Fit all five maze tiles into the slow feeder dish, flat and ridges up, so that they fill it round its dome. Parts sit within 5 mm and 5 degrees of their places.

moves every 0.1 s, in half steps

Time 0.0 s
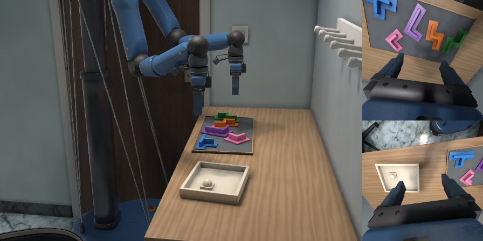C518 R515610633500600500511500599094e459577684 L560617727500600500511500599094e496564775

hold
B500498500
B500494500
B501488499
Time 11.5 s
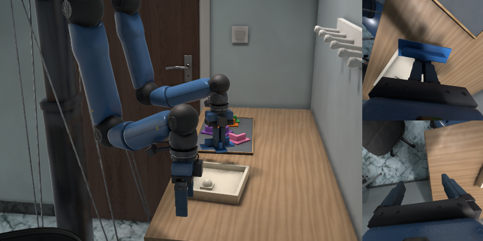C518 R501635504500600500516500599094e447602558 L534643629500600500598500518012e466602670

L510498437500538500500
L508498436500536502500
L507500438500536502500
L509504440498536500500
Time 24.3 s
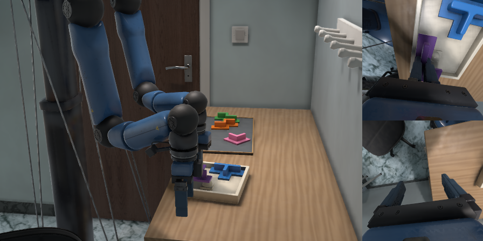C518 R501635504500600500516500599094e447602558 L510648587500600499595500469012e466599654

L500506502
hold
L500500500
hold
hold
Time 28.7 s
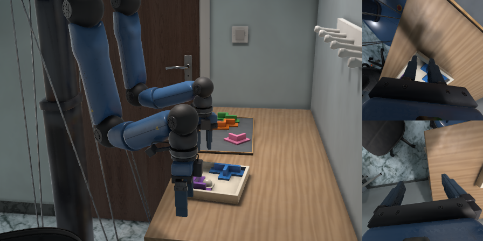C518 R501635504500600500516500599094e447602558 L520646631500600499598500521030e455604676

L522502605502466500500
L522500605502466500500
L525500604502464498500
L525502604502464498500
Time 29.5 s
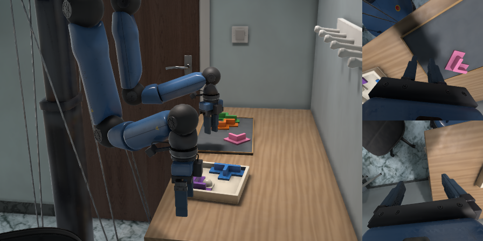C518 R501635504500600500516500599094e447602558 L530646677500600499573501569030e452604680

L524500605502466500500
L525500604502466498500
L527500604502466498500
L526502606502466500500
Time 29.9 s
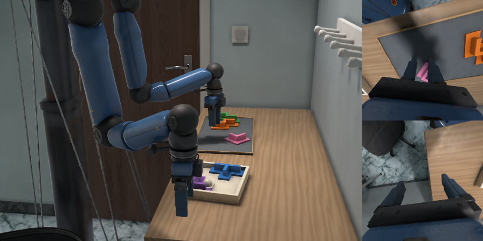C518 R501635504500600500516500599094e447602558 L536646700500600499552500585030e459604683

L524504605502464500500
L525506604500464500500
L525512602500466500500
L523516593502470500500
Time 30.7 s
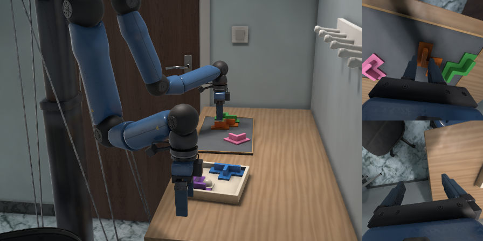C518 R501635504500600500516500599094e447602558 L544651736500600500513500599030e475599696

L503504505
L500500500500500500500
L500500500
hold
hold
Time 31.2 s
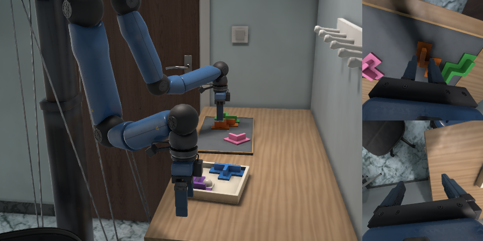C518 R501635504500600500516500599094e447602558 L544652737500600500512500599030e476599696

L500508500
L498520500
L498530500
L500534500
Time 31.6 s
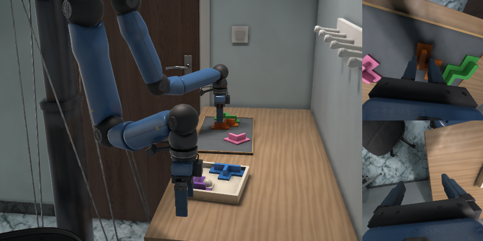C518 R501635504500600500516500599094e447602558 L544655737500600500512500599030e475599696

L500526500
L500516500
L498508500
L500502500
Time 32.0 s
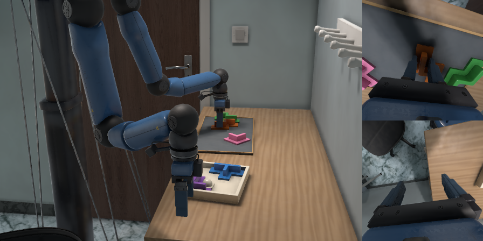C518 R501635504500600500516500599094e447602558 L544660737500600500512500599030e475599696

hold
L500500500500498500470
hold
hold
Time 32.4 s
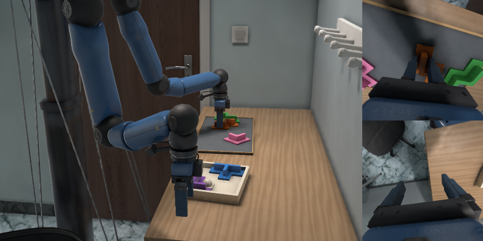C518 R501635504500600500516500599094e447602558 L544661737500600500511500599029e475599696

hold
hold
L500498500
hold
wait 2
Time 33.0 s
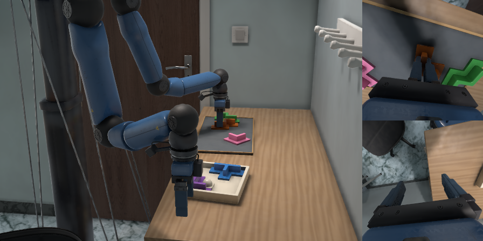C518 R501635504500600500516500599094e447602558 L544660737500600500511500599012e475599696

L500488500
L500476500
L498464500
L497452493500502500500
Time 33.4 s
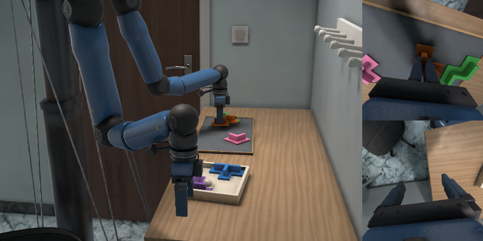C518 R501635504500600500516500599094e447602558 L544656737500600500511500599012e475599696

L496448479500510500500
L492450459500518500500
L487460436500526500500
L483472417500532500500
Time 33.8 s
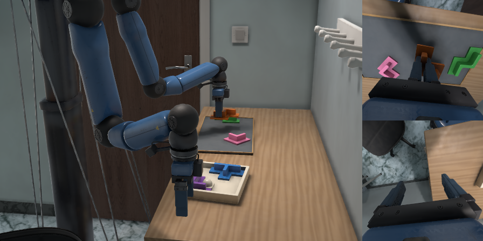C518 R501635504500600500516500599094e447602558 L542644725501600500527500596012e472601692

L481486408500536500500
L481496408500538500500
L481500408500538502500
L481502408498538502500
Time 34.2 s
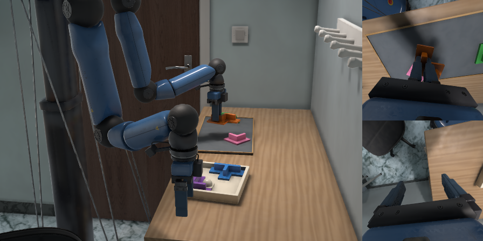C518 R501635504500600500516500599094e447602558 L537643705500600501554499584012e463603684

L483502408498538500500
L483500406498538500500
L481500406498538500500
L481500406500538500500
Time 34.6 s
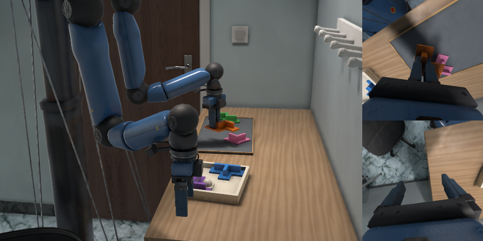C518 R501635504500600500516500599094e447602558 L533643684500600500576499565012e456604681

L481500406500538500500
L481500408498538500500
L483500408498536500500
L483500406498536502500
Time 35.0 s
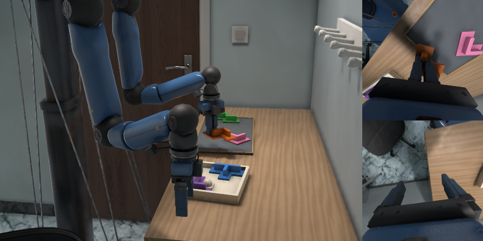C518 R501635504500600500516500599094e447602558 L529643663501600501592499540012e453604680

L483500406498538502500
L483500406498538500500
L483500406498538500500
L481500406500538500500
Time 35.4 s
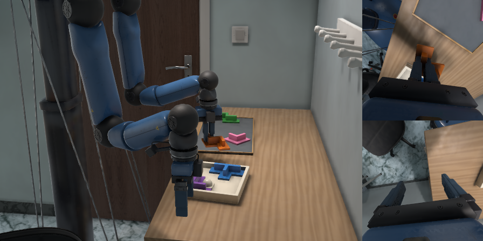C518 R501635504500600500516500599094e447602558 L524643642501600500599499511012e454604678

L484500404500538500500
L483500406498538502500
L484504411498536502500
L485508415498534500500
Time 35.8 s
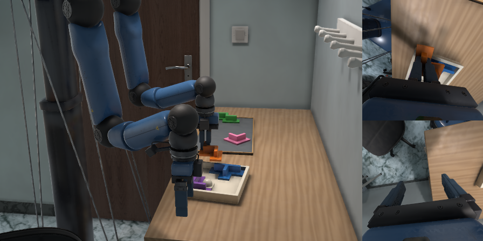C518 R501635504500600500516500599094e447602558 L520644622500600500599500483012e459604672

L488514430498526500500
L491516449498520500500
L494514470500512500500
L499512487500506500500
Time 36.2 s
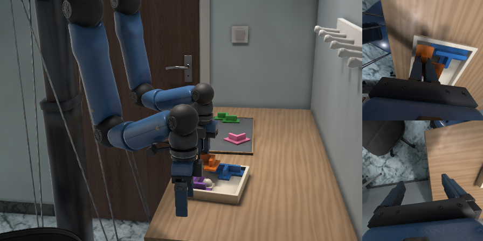C518 R501635504500600500516500599094e447602558 L518648612500600500595500470012e462603668

L501510496
L500508500
hold
L500502502
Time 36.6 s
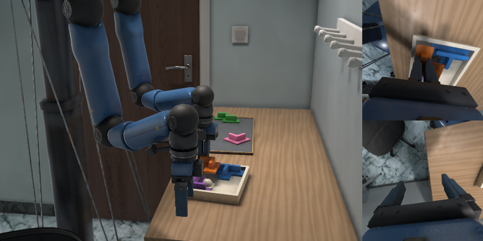C518 R501635504500600500516500599094e447602558 L518649612500600500595500469012e462603668

hold
L500500500
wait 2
L500508500
L498516500
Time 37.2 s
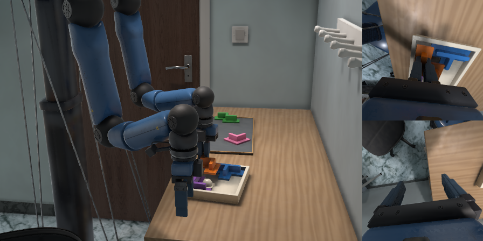C518 R501635504500600500516500599094e447602558 L518651612500600500595500470012e462603668

L498522502
L500526502498500500500
L499524504
L497516505
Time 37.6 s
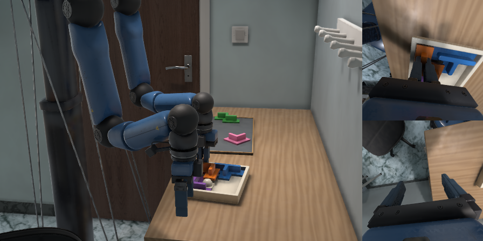C518 R501635504500600500516500599094e447602558 L518656613500600499595500470012e461603669

L497510503
L500508502
L500510500
L500510500
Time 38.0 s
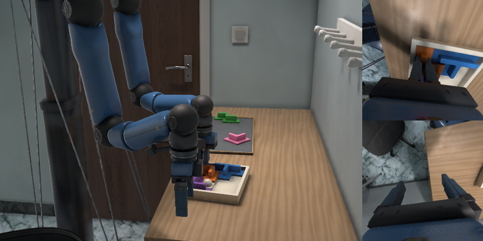C518 R501635504500600500516500599094e447602558 L518658613500600499595499470012e460603669

L500510500
L500508500
L500504500
hold
hold
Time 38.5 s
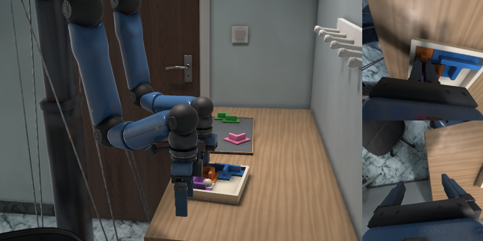C518 R500635504500600500516500599094e447602558 L518660613500600500595500470012e460603669

L500502500500500502510
L500502500500500502506
hold
hold
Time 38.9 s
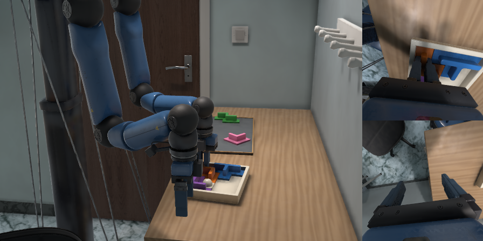C518 R500635504500600500516500599094e447602558 L518660613500600500595500470021e461603669

hold
hold
hold
hold
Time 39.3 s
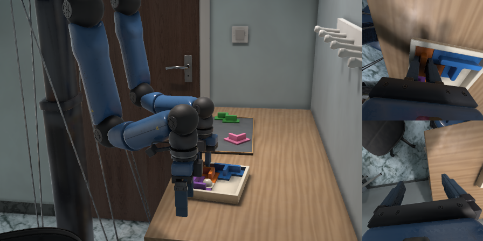C518 R501635504500600500516500599094e447602558 L518660613500600500595500470019e461603669

hold
hold
hold
L500492500
L500480500
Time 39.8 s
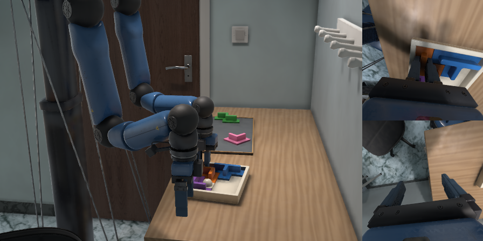C518 R501635504500600500516500599094e447602558 L518659613499600500595500470018e461603669

L500468502
L501462506500498500500
L506458522500492500500
L513458544500484500512
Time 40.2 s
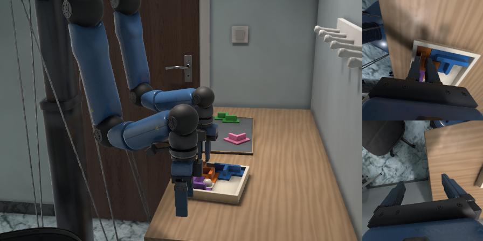C518 R501635504500600500516500599094e447602558 L519651615500600499596500472018e461603669

L520468570500476500500
L523480591500470500500
L528490600500468500500
L529496602502466500500
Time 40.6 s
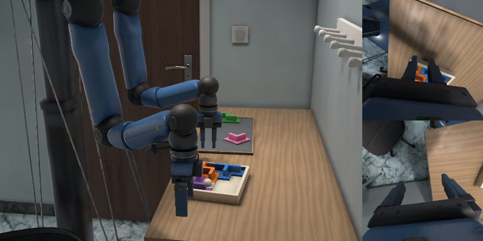C518 R501635504500600500516500599094e447602558 L525646637500600499600500497030e457604675

L529500602502466498500
L528502600502466498500
L530500600502466500500
L529500602502466500500
